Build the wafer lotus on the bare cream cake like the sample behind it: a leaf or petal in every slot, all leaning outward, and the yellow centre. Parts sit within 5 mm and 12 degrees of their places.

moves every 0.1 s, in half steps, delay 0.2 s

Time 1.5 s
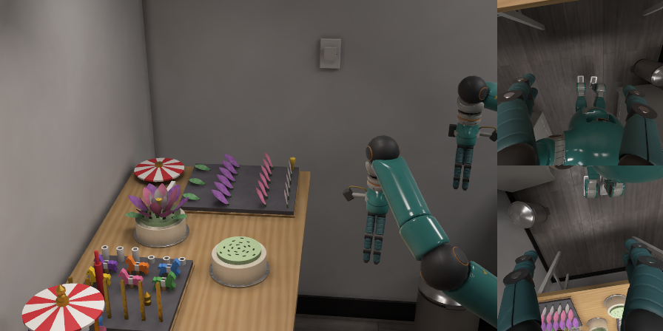C527 R641721673499600500471500404126t500425646i512574647m488574647e696698710 L574730606501600499529500596126t500575645i512426647m488426647e596707544

hold
R500496500 L500496500
R502488501e500490500 L502488501e504486499
R503478499e502478501 L503476499e509472499
R503468499e503468499 L503466499e509464499
R501460498e503462497 L500458500e508460503
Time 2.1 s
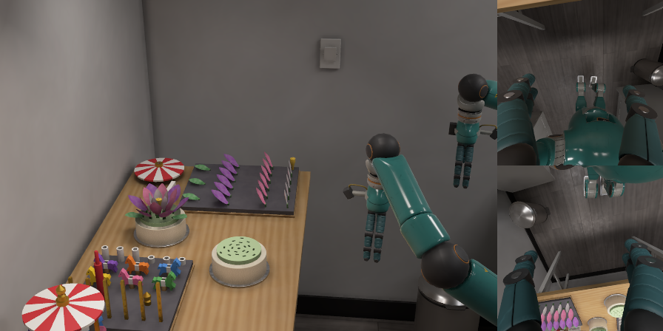C527 R641718673499600500471500404126t500425646i512574647m488574647e696695710 L574727606501600499529500596126t500575645i512426647m488426647e597704544

R500450500e502458494 L500450500499500502500e509456505
R500446500501500503500e501458492 L500446500e511454506
R502452501e502460494 L500452500e509458505
R502460501500500500500e503462497 L502460501e508460503
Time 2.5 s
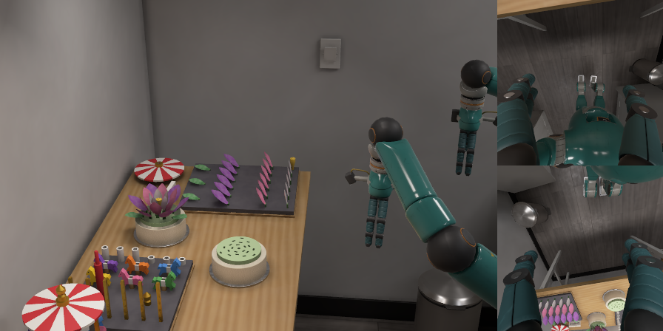C527 R641707673498600500471500404126t500425646i512574647m488574647e696686709 L574716606500600499529501596126t500575645i512426647m488426647e599694545

R500464500e503462499 L500462500e507460498
R500462500e503460497 L500460500502500501500e507460498
R503456499e504458495 L502456501e508458501
R503458499e503458497 L503458499e508458503
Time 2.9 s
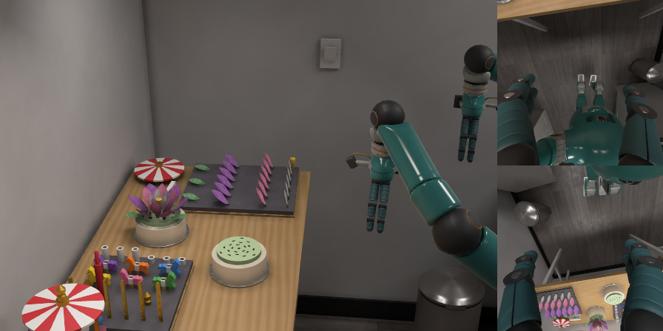C527 R642698673498600500471500404126t500425646i512574647m488574647e697677708 L575707606500600500529500596126t500575645i512426647m488426647e601685546

R500458500e505458498 L503458499e508458503
R500460500e507458498 L500460500e508460503
R503460499501500503500e508456496 L500458500499500502500e508458503
R503458499e510456497 L501458498e509458503
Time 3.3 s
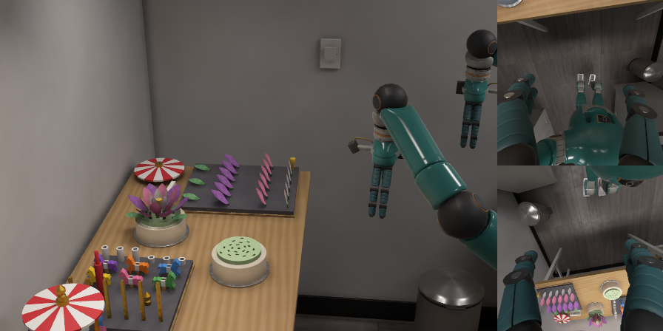C527 R642688673498600500471500404126t500425646i512574647m488574647e698668707 L575697605500600500529500596126t500575645i512426647m488426647e603676546

R502458501e508456496 L503458499e510458501
R500460500e505456498 L502458501e511458504
R500458500e505456498 L502458501e513456505
R500462500e505458498 L500462500e513460505
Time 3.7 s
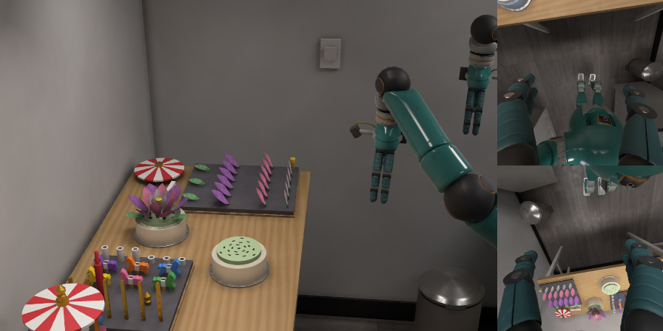C527 R643678673497600501471500404126t500425646i512574647m488574647e700658706 L576686605499600500529500596126t500575645i512426647m488426647e605666547

R500464500e502462501 L498464499e514462507
R497466501e494466504 L497466501e518462508
R495474502e491472508 L496476501e522464510
R493486502499500497500e486486510 L493490502499500497500e520474511
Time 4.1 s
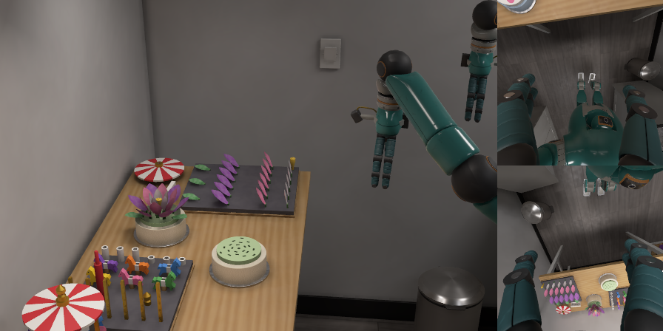C527 R642670673497600501471500404126t500425646i512574647m488574647e700649706 L576679605499600500529500596126t500575645i512426647m488426647e609657549

R490498503e482500509 L490504503e507492511
R492506504499500497500e485506506 L491510501499500497500
hold
hold
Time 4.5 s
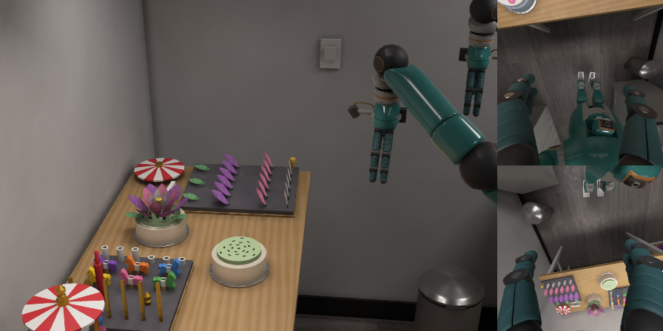C527 R641670673500600500471499404126t500425646i512574647m488574647e697648708 L574680606501600499529501596126t500575645i512426647m488426647e611655551

R504494499
hold
hold
hold
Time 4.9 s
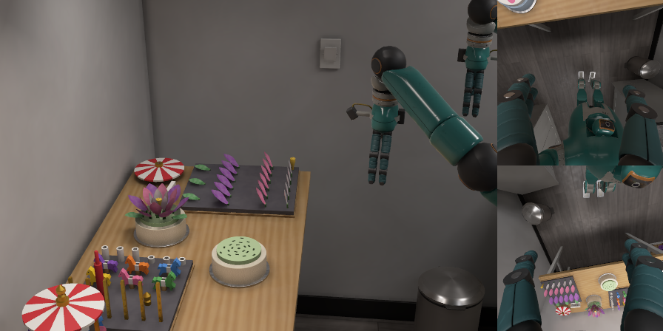C527 R641669673499600500472499404126t500425646i512574647m488574647e697648708 L574679606501600499529501596126t500575645i512426647m488426647e611655551

hold
R503498499 L502496501
hold
hold
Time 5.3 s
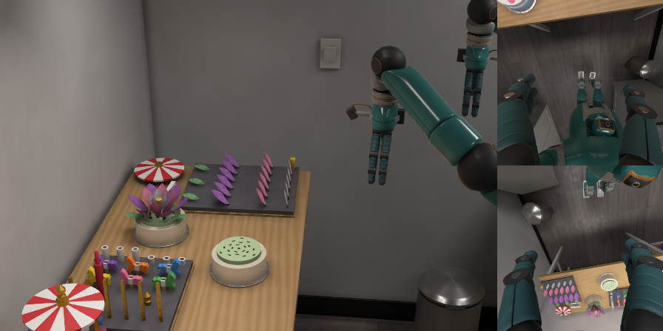C527 R641669673499600500472499404126t500425646i512574647m488574647e697648708 L574679606501600499529500596126t500575645i512426647m488426647e611655551

B501499501
B505496505
B511492511
B517488516
